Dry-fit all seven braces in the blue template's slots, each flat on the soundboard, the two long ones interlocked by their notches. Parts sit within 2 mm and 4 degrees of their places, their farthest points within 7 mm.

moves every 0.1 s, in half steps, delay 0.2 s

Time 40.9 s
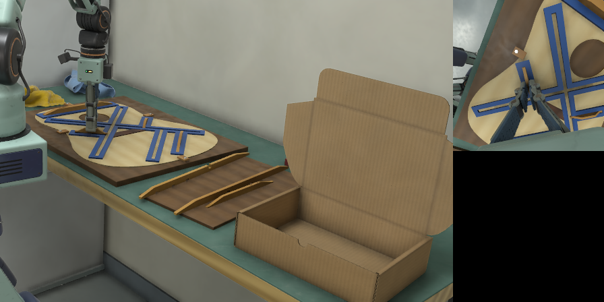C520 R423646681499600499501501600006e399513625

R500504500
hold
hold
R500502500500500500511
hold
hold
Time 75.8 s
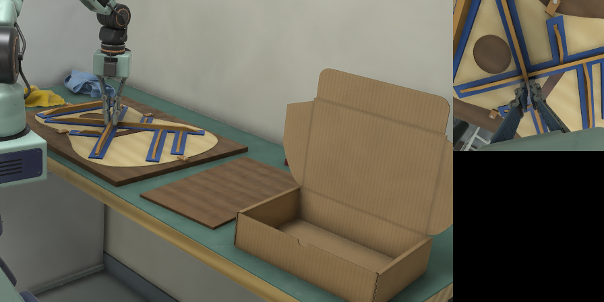C520 R434646696500600501600500499007e391527636

hold
R500514497
R500514497
R500516497
R500518497
R500520497
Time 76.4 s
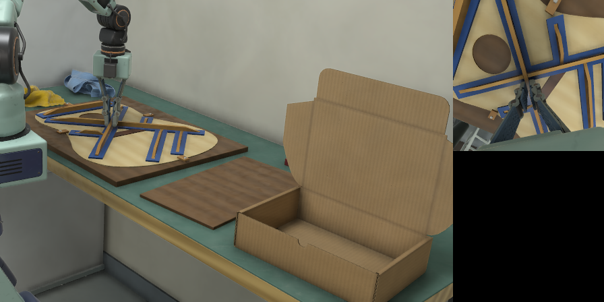C520 R434647696500600501600500499007e391527636

R500520497
R500518497500500500500
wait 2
R500510497
R500504497500500500511
R500502497
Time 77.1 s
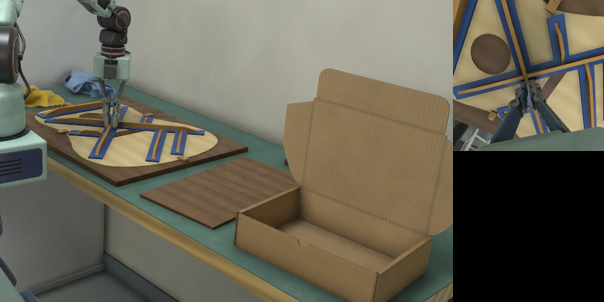C520 R434647696500600501600500499007e391528637

hold
hold
R498498501
R498488501
R500474500
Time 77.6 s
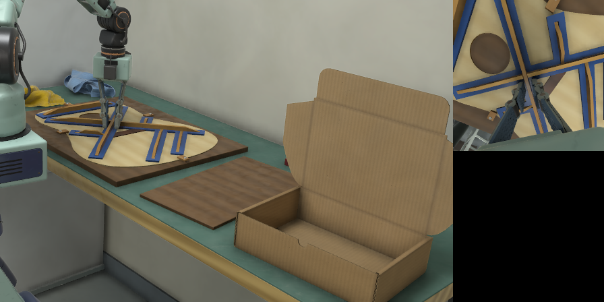C520 R434648696500600501600500499018e391528636

R503454497
R506440495e493474482
R517430486
R530426474
R550432460
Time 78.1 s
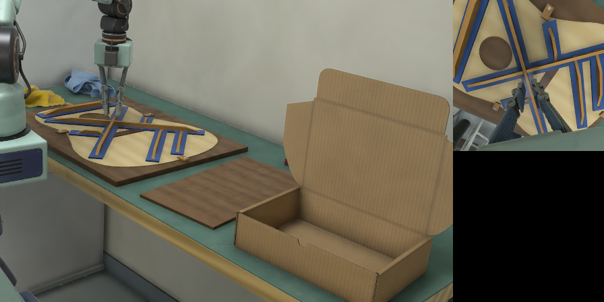C520 R435636695500600501600500499018e390523633

R562442452
R562460449
R553478457
R538492470
R522498483
